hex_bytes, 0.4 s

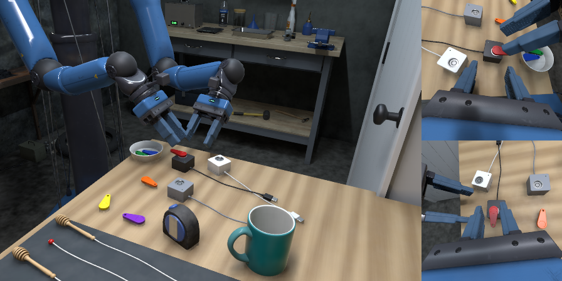R -67 383 777, 65 72 -25, -37 0 -93, 32. L -15 405 819, -39 67 -63, -85 0 52, 54. Camera 462, 2 45 89, 100 -5 0

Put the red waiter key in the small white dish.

7EB80D868800800800A7C7E78079E78008008006C8
